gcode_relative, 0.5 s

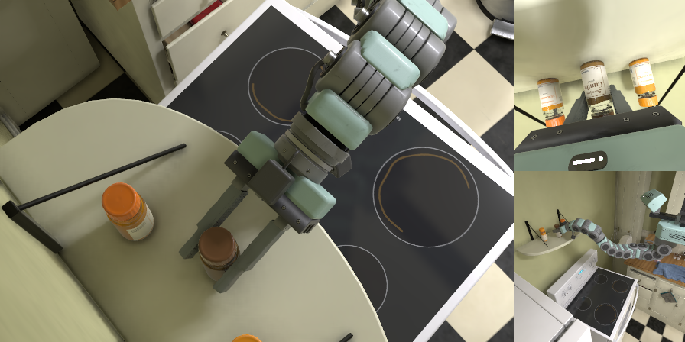R 878 331 1654, 93 8 -35, -9 100 0, 42. Base. Camera 929 513 2479, -18 -26 -95, -76 64 -3

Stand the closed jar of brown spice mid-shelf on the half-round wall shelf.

G91 G1 X0.0 Y-0.1 Z-0.8 A0.0 B0.0 C0.0 S65.8
